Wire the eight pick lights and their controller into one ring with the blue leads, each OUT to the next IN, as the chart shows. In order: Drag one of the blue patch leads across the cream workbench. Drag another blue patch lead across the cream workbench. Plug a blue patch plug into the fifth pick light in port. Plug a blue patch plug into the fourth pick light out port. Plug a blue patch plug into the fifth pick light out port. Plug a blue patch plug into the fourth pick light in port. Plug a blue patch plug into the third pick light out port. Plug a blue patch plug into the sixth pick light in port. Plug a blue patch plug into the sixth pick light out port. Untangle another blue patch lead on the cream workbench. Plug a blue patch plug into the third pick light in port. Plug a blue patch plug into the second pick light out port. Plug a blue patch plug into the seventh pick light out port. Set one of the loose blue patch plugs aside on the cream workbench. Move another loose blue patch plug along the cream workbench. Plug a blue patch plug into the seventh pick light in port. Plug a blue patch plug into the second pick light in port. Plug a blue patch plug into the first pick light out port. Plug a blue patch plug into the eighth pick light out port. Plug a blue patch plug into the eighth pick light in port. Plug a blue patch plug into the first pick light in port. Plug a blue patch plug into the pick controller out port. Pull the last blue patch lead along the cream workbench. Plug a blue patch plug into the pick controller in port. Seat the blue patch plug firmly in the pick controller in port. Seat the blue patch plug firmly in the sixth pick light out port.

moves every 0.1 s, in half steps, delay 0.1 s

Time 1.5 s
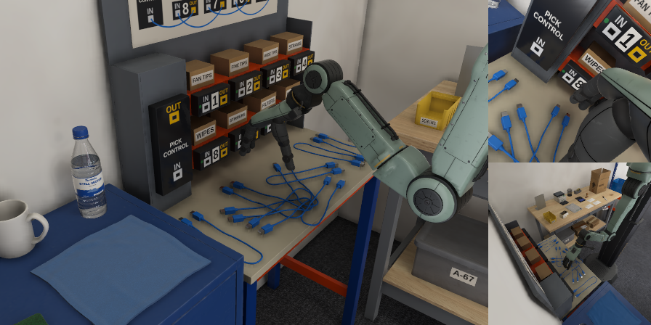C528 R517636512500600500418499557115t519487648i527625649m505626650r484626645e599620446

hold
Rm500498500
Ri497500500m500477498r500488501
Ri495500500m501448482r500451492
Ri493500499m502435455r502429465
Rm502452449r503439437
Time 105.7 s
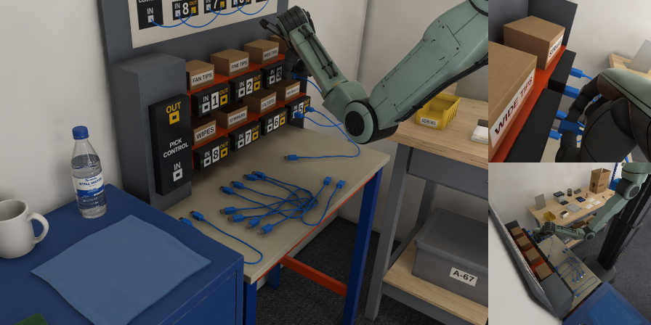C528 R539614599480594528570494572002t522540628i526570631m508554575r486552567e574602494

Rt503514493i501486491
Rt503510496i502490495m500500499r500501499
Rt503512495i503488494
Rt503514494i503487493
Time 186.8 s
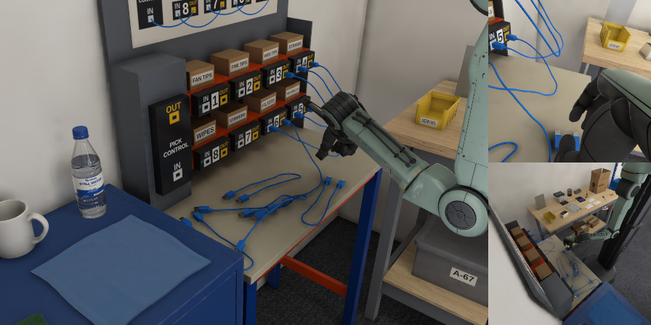C528 R563649540476592532577497564011t522535629i524578631m508552590r486549579e611621438

R508502492499536502500
R508504492498534499500
R510502492498536499500
R510502492498536501500
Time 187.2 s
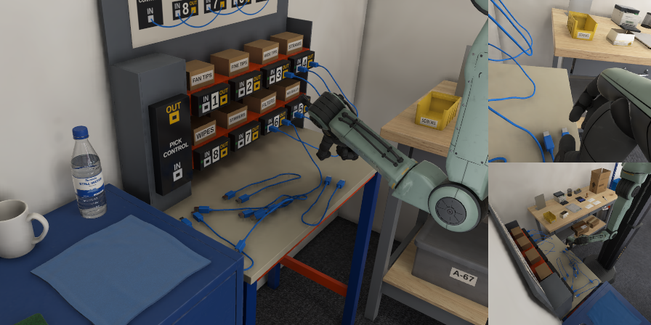C528 R566649538485591538591498541011t522535629i524578631m508552590r486549579e606621443

R510506492499534502500
R510516492499534502500
R505548495498530501500
R502578499498524499500
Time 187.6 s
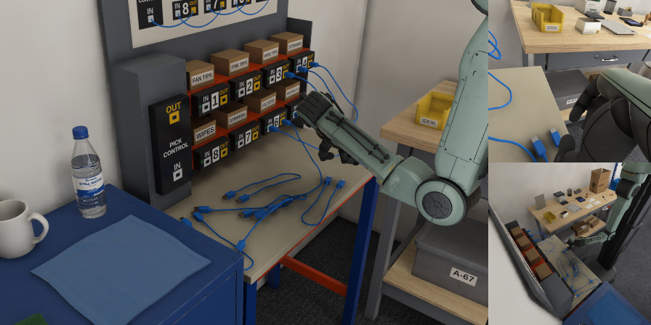C528 R568652536494591541599500515011t522535629i524578631m508552590r486549579e602621447

R502576501500516500500
R501558498500510500500
R501530498
hold
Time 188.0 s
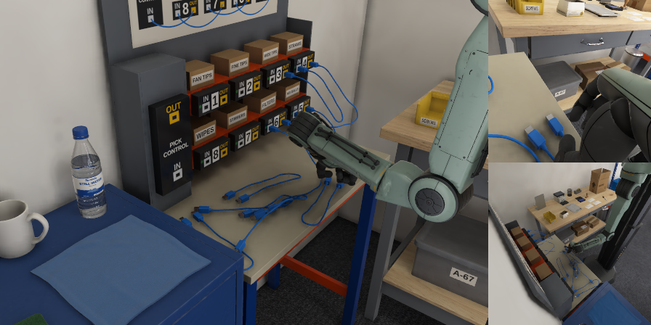C528 R569667536499591541600500503011t522535629i524578631m508552590r486549579e601621448

hold
R511512513498504499500
R520526526498508499500
R520534526500508500500
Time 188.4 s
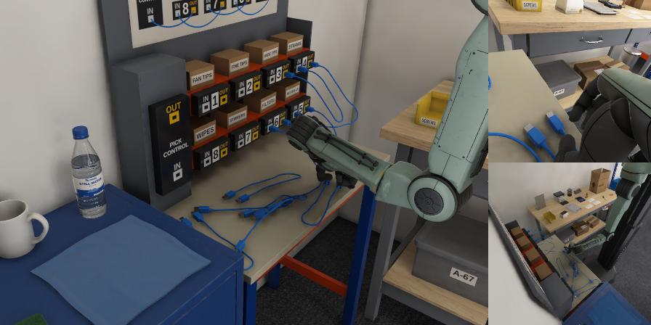C528 R570670538500591541600500501011t522534629i524578631m508552590r486549579e599621450

R515534521502506501500
R510530511
R503524503
R500514500500500500500
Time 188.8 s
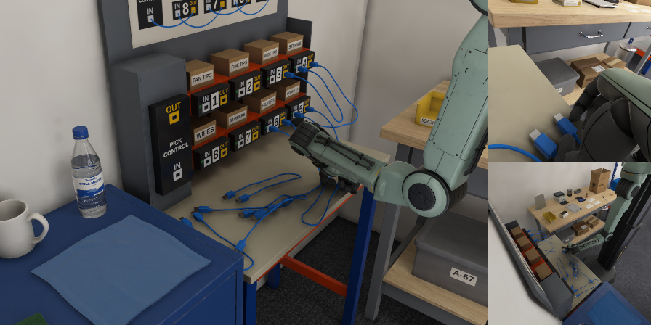C528 R573677542501591541600500498011t522534629i524578631m508552590r486549579e599621451

hold
hold
Rt499503500i500497500
Rt499504500i500495500
hold
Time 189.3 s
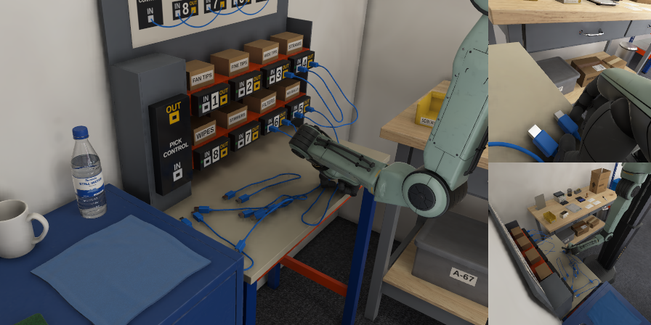C528 R573677542501591541600500498010t523535628i524577630m508552590r486549579e599621451

Ri500495500
Ri501495500
Rt500501500i501497499m500500499
Rt501509496i502491495m500500497r500500497
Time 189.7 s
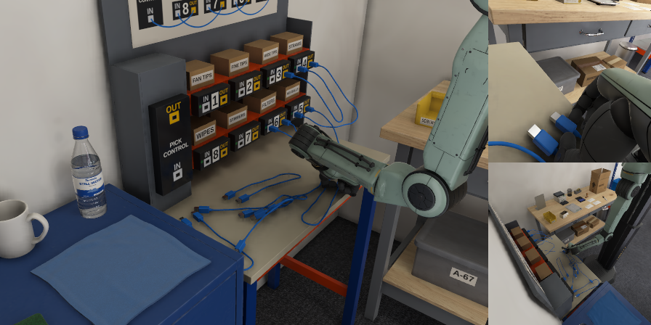C528 R573677542501591541600500498005t523537628i524572631m508552590r486549579e599621451

Rt502517493i503484491m500499496r500500496
Rt502519492i503483491m500500496
Rm500500496r500500497
Rt502519491i503483490m500500496r500500497
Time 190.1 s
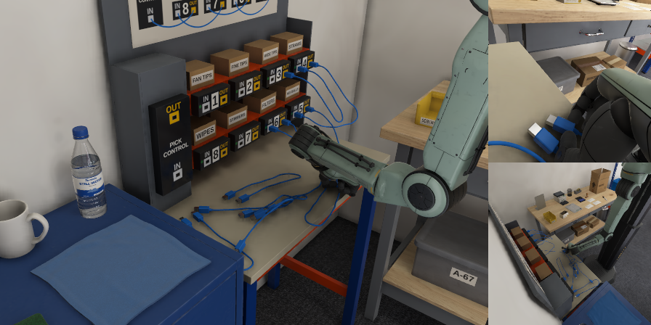C528 R573677542501591541600500498002t523539628i525570630m508552586r486549576e599621452

Ri503482490m500500496r500500497
Rm500500496r500501497
Rt502519491m500500496r500501497
R500490500
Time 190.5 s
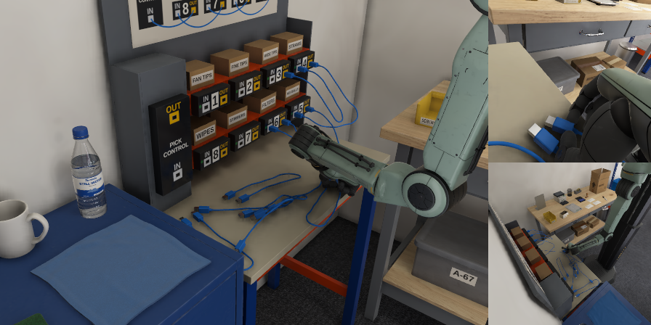C528 R573677542501591541600500498002t523540628i527569630m508552581r486549572e599621452

R496462499502496501500t502520491m500500497r500501497
R490430499506492500500t502518492i501483490m500501497r500501497
R484408498510486501500t503515493i501485491
R482398499512484501500t503516492i501483490m500501498r500501498
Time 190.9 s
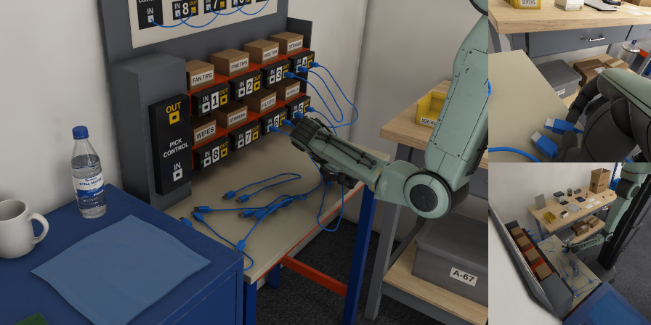C528 R571666542499590544600500502001t521541628i526570631m508553577r486551568e600621449

R479396503514484502500t503518491i501482489m500501499r500501499
R476396506516484502500t503519490i499481488
R478396507516486502500
R477396508518486503500i504480487
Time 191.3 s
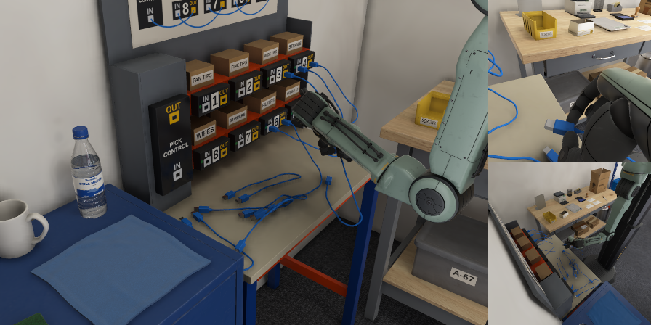C528 R566643543491585553599501515002t520541628i525570632m508554575r486551567e601621448

R477396510519486505500
R475396510517486505500
R477396510517488505500
R476396512517488505500
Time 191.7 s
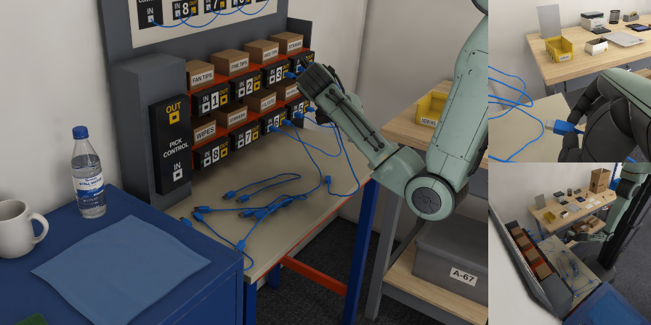C528 R561620545483577562597501525002t520541628i524570632m508554575r486551567e597621451

R474396512519486505500
R474398512519486505500
R473398516517484505500
R467402522517482507500
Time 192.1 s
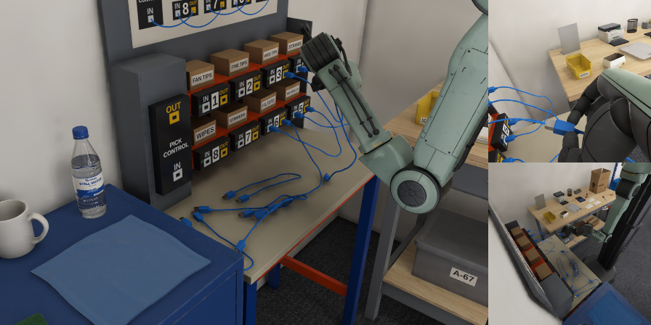C528 R555596548474567569594501535002t520541628i524570632m508554575r486551567e589619457

R462406527516480508500
R459408531516478508500
R456412532514476508500t505517491i504482488
R456420534511474505500t505519490i505480487
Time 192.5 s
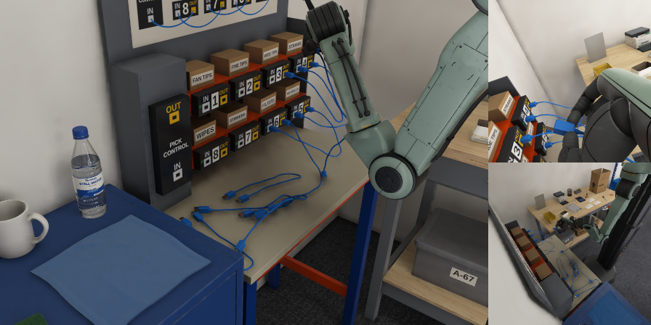C528 R546575555459557571587501549002t520541628i524570632m508554575r486551567e580615466

R455428536506472502500
R457442536501474498500i504480487
R460456533497476497500
R464468528493476494500
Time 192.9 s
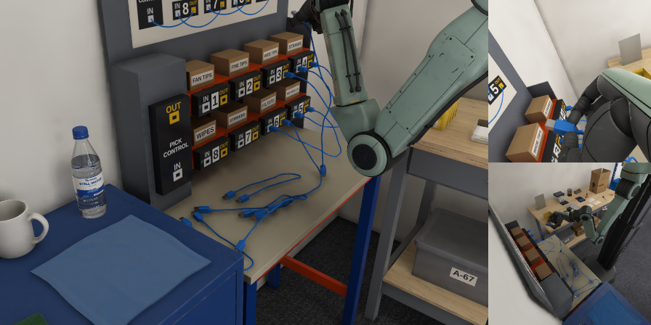C528 R536560562446556563576499566002t520541628i525570632m508554575r486551567e571608479

R469476525494478492500
R474482522492482492500
R476484519493484494500
R484488514495488497500
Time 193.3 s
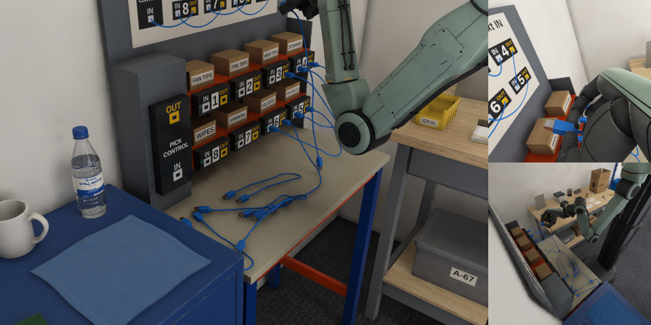C528 R528556567441563551565500576002t520541628i526569632m508554575r486551567e566602489

R494494507t503517491i502482488
Rt503516492i502483489
Rt502512495i501487492m500500499r500501499
Rt502508497i500490494
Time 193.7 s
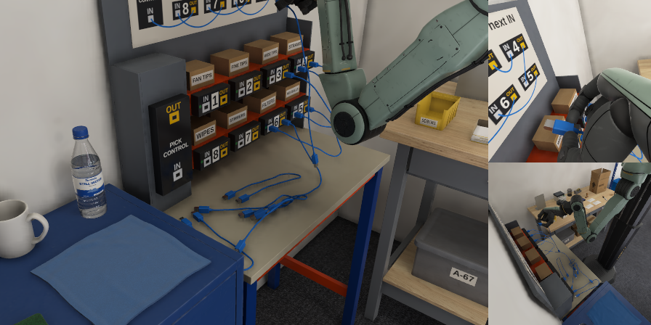C528 R527555569439564547562500579002t520541628i526569632m508554575r486552567e566600491

hold
Rm500500501r500500501
hold
hold
